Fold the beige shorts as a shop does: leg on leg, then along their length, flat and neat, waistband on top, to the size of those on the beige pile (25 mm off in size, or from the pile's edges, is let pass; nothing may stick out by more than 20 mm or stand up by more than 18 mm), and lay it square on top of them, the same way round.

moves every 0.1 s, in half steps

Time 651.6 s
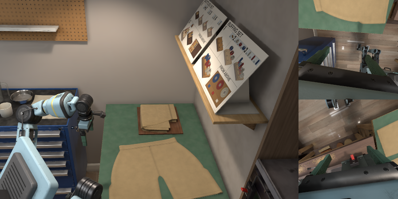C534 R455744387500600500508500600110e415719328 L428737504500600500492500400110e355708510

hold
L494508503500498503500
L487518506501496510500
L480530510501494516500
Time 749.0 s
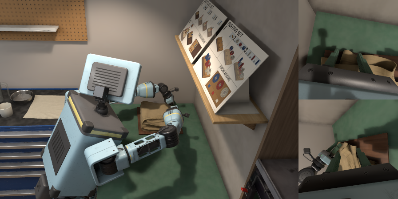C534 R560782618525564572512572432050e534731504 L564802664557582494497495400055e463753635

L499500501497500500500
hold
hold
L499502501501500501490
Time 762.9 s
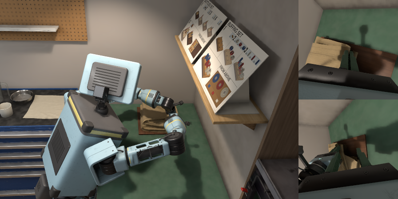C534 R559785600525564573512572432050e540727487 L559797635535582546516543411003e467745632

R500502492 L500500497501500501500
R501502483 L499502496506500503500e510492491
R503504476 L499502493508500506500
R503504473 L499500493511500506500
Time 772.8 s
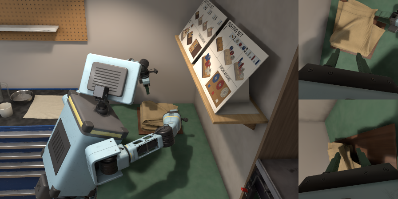C534 R558795624519567572505573432050e529739512 L505753647517598506516503401050e427729657

hold
hold
R498498504500500500520
R498496510
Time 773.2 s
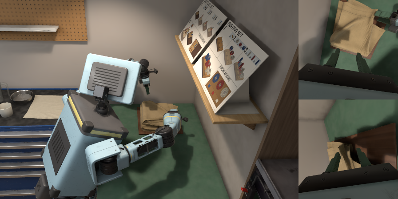C534 R557795624517567572505573431051e529739512 L505753647517598506516503401050e427729657

R498498515
R499500520
R497502524
R496502528
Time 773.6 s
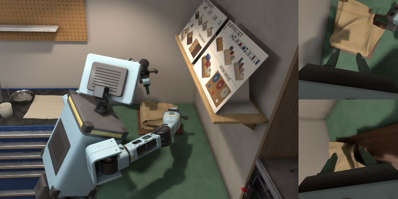C534 R558794628518567572505572431070e527741516 L505753647517598506516503401050e427729657

R491504532
R490506533
R491506532
R494506527
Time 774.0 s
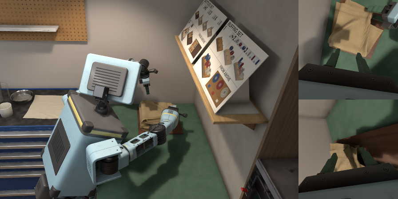C534 R557795634518567572505572431070e520745523 L505753647517598506516503401050e427729657

hold
R493504507
hold
hold
hold
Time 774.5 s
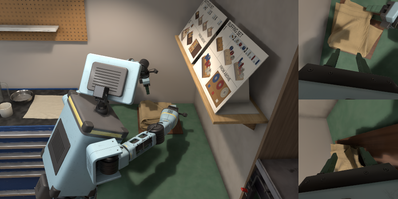C534 R557795635518567572505572431070e518746525 L505753647517598506516503401050e427729657

hold
R494504503501500501500
hold
R494500503503500500500
R491496502503502500496
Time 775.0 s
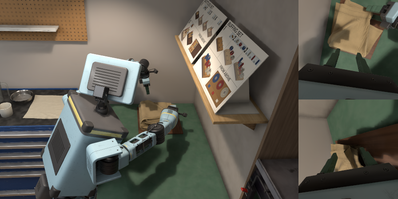C534 R557794635518566572506573432070e519746525 L505753647517598506516503401050e427729657

R488498505503502500500
R487500512503500500495
R488502516
R489504518
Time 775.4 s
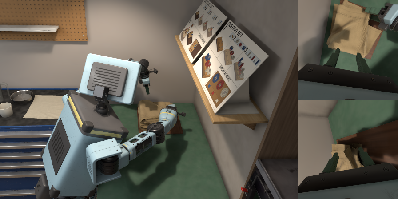C534 R555794637519565573506574433061e518746526 L505753647517598506516503401050e427729657

R494504511
Re496516501
hold
R500504500e500518497
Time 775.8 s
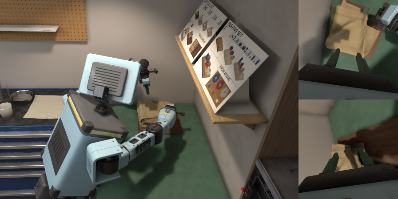C534 R554794639519566573505574433061e516748527 L505753647517598506516503401050e427729657

R500502500500500500497e500518500
R500504503e494514503
R500504506e490508507
R497504506
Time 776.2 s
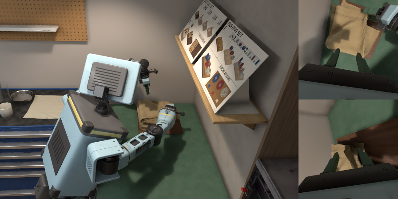C534 R554794639519566573505573432058e515751528 L505753647517598506516503401050e427729657

hold
R498502504
hold
hold
R498500504503502500500
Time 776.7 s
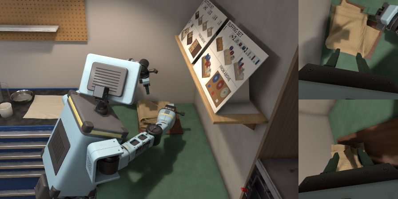C534 R554795639519566573505573432058e515751528 L505753647517598506516503401050e427729657

R499494501506502500500
R499492501507502499500
R497492500509502498500
R496492501508502500500
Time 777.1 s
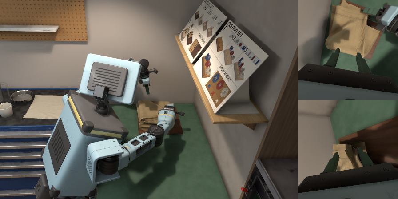C534 R554793639521563575505576435058e518750525 L505753647517598506516503401050e427729657

R494496505508500500500
R492498512
R491500514504502499500
R494500511
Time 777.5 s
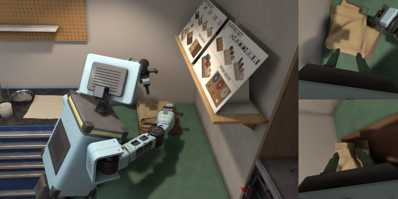C534 R552792641522559578505579439058e518751525 L505753647517598506516503401050e427729657

R498500504
hold
hold
R501500499 L503500500
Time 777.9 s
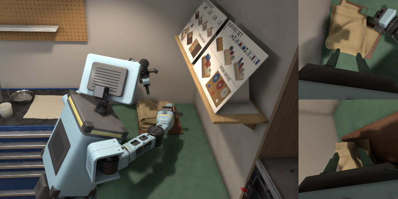C534 R552792642522559578505579439058e517751526 L505753647517598506516503401050e427729657

R503500492 L514504498
R504500483 L526510496
R506500473 L534514493501500499500
R506498468 L539516492
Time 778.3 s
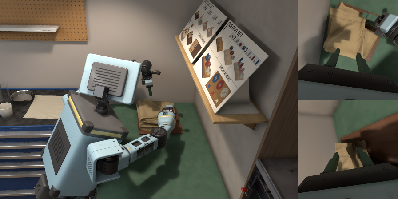C534 R553792637522559578505579439058e521750521 L511756646517598507516504401050e431729656

R506498459 L541518492501502499500
R507498451 L544520492503502500510
R510498442 L547522492
R512496435499498501512 L549524491503500497500
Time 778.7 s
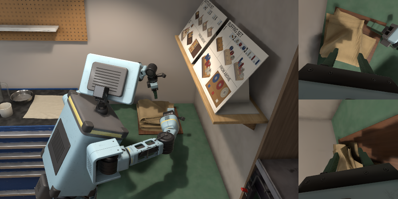C534 R555791626522558578505579439058e531748509 L521760644517598508515505401060e439730653

R512496430 L549526491503502497500
R511496425 L547526490
R511496423e532490422 L549530488501502499500
R511496423e528488423 L547532490503500497500
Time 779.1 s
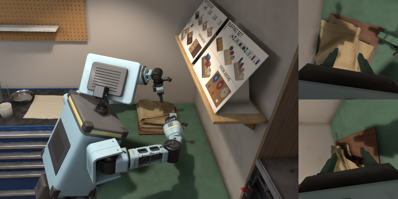C534 R557790610522559578505579439070e539747493 L532767642518598509514506401060e447732648

R509496424e522492423 L547532492503500497500
R509500427499500501500e518496430 L544534492503502497500
R510496437e511494438 L543532491
R508500447e508496449 L540536491503502500500
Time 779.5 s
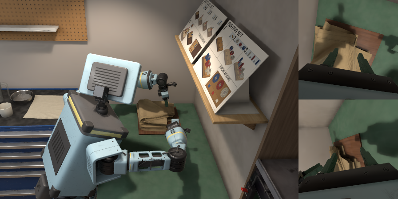C534 R559789595522559578505579439070e542745477 L541774640519598511514508401060e455735643

R506496471 L539532492
R500502492 L536536492501500499500
L533530495503500497500
R499500501 L529528496
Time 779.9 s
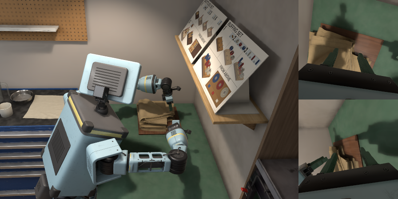C534 R560789592522559578505579439070e543745473 L548781639520597513513510401060e461738638

L526526496
L523524495501502499500
L513514496
L504504499
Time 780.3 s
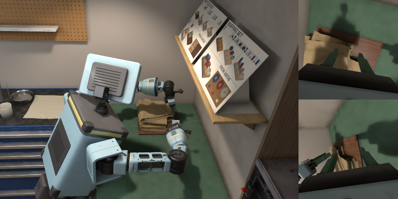C534 R560789592522559578505579439070e543745473 L552785638520597513512511401060e465740634

hold
hold
L499504501500500500505
L498508504
L498514507
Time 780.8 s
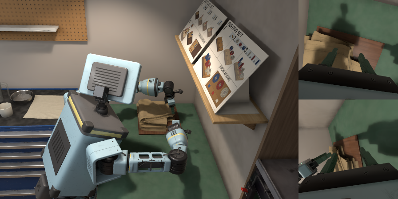C534 R560789592522559578505579439070e543745473 L552786638521597513512511401065e465740634

L497516508e494500505
L495520510
L497520508
L495526507
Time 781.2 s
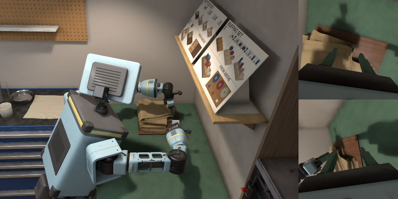C534 R560789592522559578505579439070e543745473 L551791640521597513513511401065e464741635

L497526506
L500526506
L498522504
L499522501
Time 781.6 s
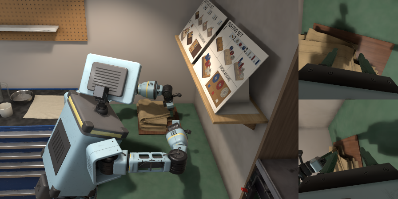C534 R560789592522559578505579439070e543745473 L551796641520597513513511401065e463744636

L499520501
L501516501
L501510501
L500506500
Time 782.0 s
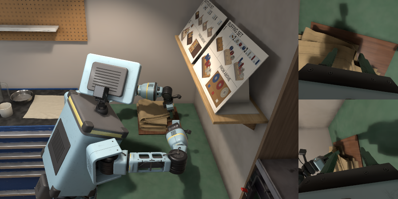C534 R560789592522559578505579439070e543745473 L551799642521597513513511401065e463746636

hold
hold
L500500500500500500491
hold
hold
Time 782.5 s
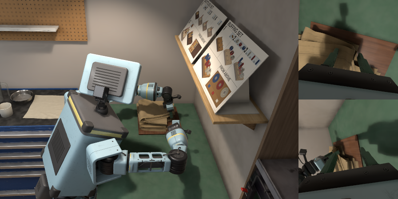C534 R560789592522559578505579439070e543745473 L551799642521597513513511401056e463746636

hold
L500500500500500500491
hold
L500502500500500500490
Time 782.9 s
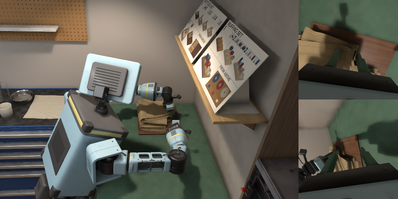C534 R560789592522559578505579439070e543745473 L551799642521597513513511401047e463746636

hold
hold
hold
L500500500500500500490
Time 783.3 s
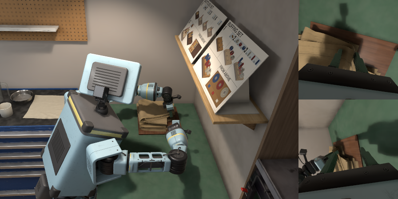C534 R560789592522559578505579439070e543745473 L551800642521597513513511401031e463746636

L500500500500500500490
hold
hold
L500502500500500500490
L500502500500500500490
L499502501500500500490
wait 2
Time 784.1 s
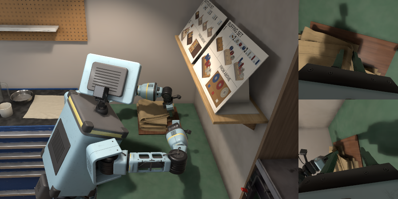C534 R560789592522559578505579439070e543745473 L551800642521597513512511401027e463746636

hold
hold
hold
L501502501500500500492
hold
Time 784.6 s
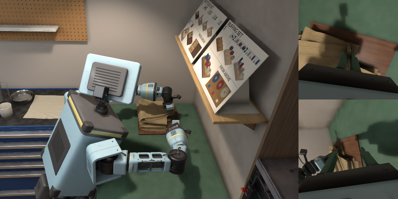C534 R560789592522559578505579439070e543745473 L551800642521597513512511401010e463746636

hold
hold
L500502500500500500495
L500502500500500500495
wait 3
L500504500500500500490
hold
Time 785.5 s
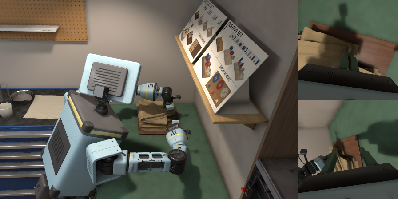C534 R560789592522559578505579439070e543745473 L551800641521597513512511401005e463747636

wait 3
L501500501
L500496500
L503492497
L503490494
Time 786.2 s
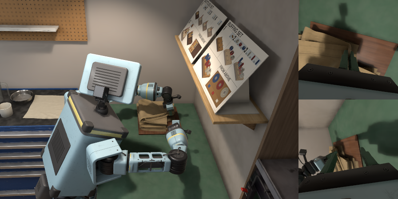C534 R560789592522559578505579439070e543745473 L551799641521597513512511401005e463746636

L505488487
L506488483
L510490478
L511492474
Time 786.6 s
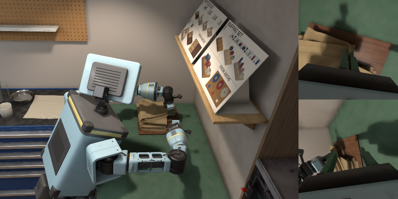C534 R560789592522559578505579439070e543745473 L552797638521597513512511401005e464745634

L511494471
L513496469
L513498469
L513502472
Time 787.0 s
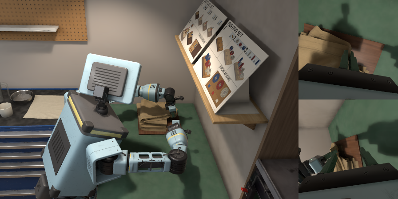C534 R560789592522559578505579439070e543745473 L555796632521597513512511401005e467745631

L510504475
L507506480e506496492
L505504487
L503504492
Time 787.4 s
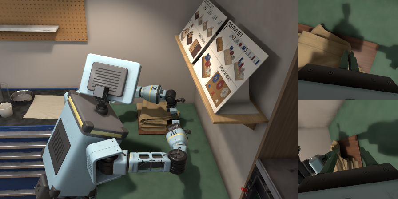C534 R560789592522559578505579439070e543745473 L556797627521597513512511401005e469745629

L502506496
hold
L500502500
hold
hold
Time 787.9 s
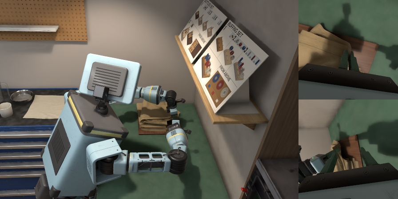C534 R560789592522559578505579439070e543745473 L557798627521597513512511401005e469745629

hold
L500500500500500500515
hold
hold
hold
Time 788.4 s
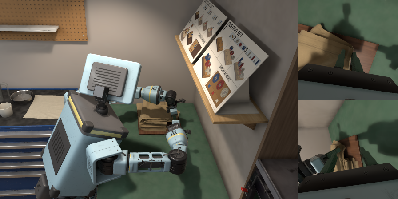C534 R560789592522559578505579439070e543745473 L557798627521597513512511401020e469745629

L500500500500498500520
L500498500
L500496500500500500526
L500494500
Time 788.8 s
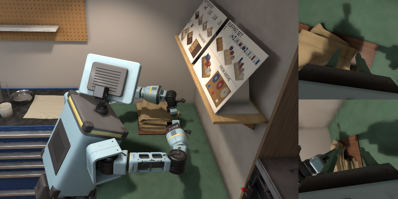C534 R560789592522559578505579439070e543745473 L557798627521597513513511401054e469745629

L500492500500500500516
L500488500
L500484500
L499478501
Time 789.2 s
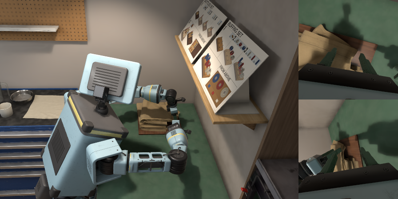C534 R560789592522559578505579439070e543745473 L557795627521597513513511401070e469744629

L499472501
L498466504
L497464506
L497464508
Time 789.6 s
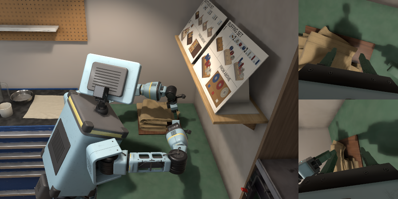C534 R560789592522559578505579439070e543745473 L556789627521597513513511401070e469741629

L495464510
L495466513
L494470514
L494476514
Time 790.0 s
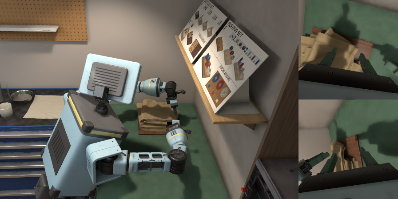C534 R560789592522559578505579439070e543745473 L555781630521597513513510401070e468737630

L494480514
L495484513
L497488511
L498494507
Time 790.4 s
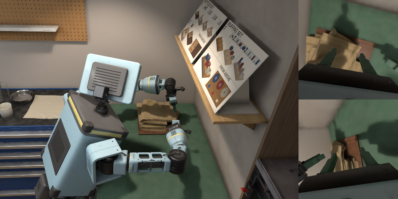C534 R560789592522559578505579439070e543745473 L554777633521597513513510401070e467736631

hold
hold
R500500500501500501500 L497496503
L494494508
